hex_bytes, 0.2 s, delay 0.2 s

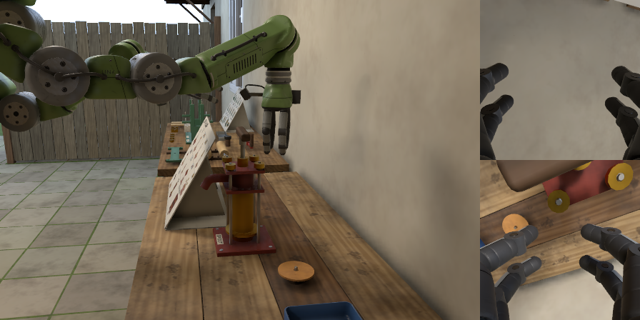R 88 210 932, -1 100 -1, 21 1 98, 41, tips 18 -29 146, 18 29 147, -18 29 147, -18 -29 146. L -97 104 1189, 80 41 43, -48 0 88, 102, tips 18 59 146, 18 -59 146, -18 -59 146, -18 59 146. Base. Camera 482, 0 25 97, 100 0 0

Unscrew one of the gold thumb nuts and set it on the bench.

7FD7E58B080980F8A6AB480080080080080080080080080080080080080080080080080080030F800800800800800800800800800800800800800800800
